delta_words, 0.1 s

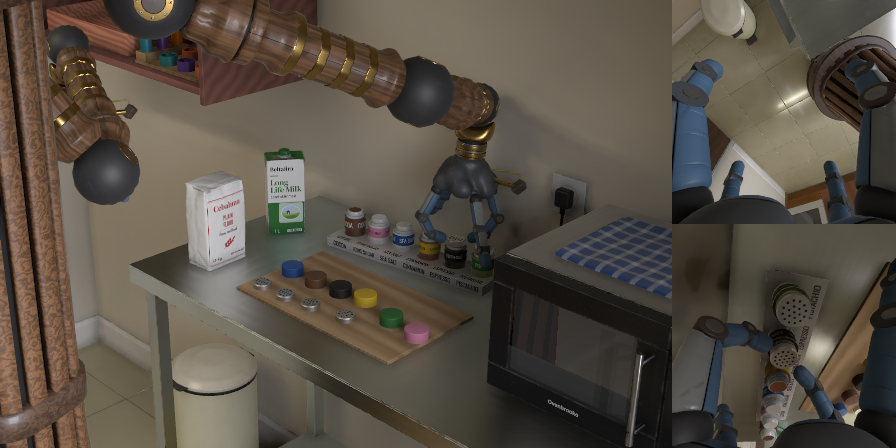R 240 917 2011, -11 99 -6, -96 -12 -26, 46, tips 0 -33 163, 145 0 159, 0 33 163, -143 0 160. L -514 825 2089, 0 100 0, 86 0 -52, 195, tips 0 110 179, 110 0 179, 0 -110 179, -110 0 179. Camera 988, 0 40 92, 100 0 0

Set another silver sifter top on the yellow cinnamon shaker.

R left 1 up 4 near 1 close 1t500500500i502500498m500500500r496500496 L right 0 tipaway 0
